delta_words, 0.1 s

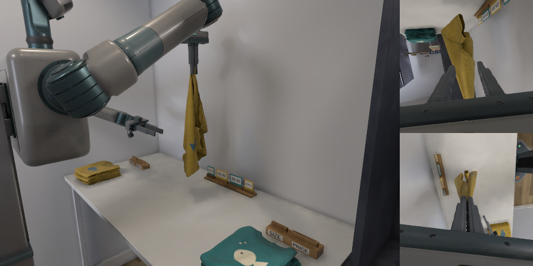R -26 -13 1154, 0 100 -1, -90 0 -43, 3. L -229 289 1305, 84 21 -50, 51 1 86, 50. Base. Camera 582, 0 22 98, 100 2 0

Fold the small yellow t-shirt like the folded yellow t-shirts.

R left 3 down 1 away 4 cw 8 close 2 L right 0 B500500500
